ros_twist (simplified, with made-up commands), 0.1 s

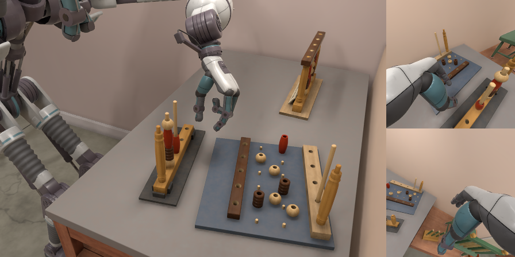R 643 -391 511, 0 0 -100, 100 0 0, 119, tips 21 -14 152, 30 130 154, 6 130 155. L 696 18 128, -14 -37 -92, -98 18 8, 23, tips 21 -28 153, 22 -88 155, 9 -54 93. Base. Camera 1012 -674 627, -38 73 -57, 89 46 0

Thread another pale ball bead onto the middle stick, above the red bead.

right_twist: {linear: {x: 0.000, y: 0.000, z: 0.000}, angular: {x: 0.00, y: 0.00, z: 0.00}}
right_gripper: {position: 0.119}
right_thumb: {thumb_x: 0.000, thumb_y: 0.000, thumb_z: 0.000}
right_index: {index_x: 0.000, index_y: 0.000, index_z: 0.000}
right_middle: {middle_x: 0.000, middle_y: 0.000, middle_z: 0.000}
left_twist: {linear: {x: 0.103, y: 0.037, z: -0.009}, angular: {x: -0.02, y: 0.01, z: -0.70}}
left_gripper: {position: 0.023}
left_thumb: {thumb_x: 0.000, thumb_y: 0.000, thumb_z: 0.000}
left_index: {index_x: 0.000, index_y: 0.000, index_z: 0.000}
left_middle: {middle_x: 0.000, middle_y: 0.000, middle_z: 0.000}
cmd_vel: {linear: {x: 0.000, y: 0.000}, angular: {z: 0.00}}
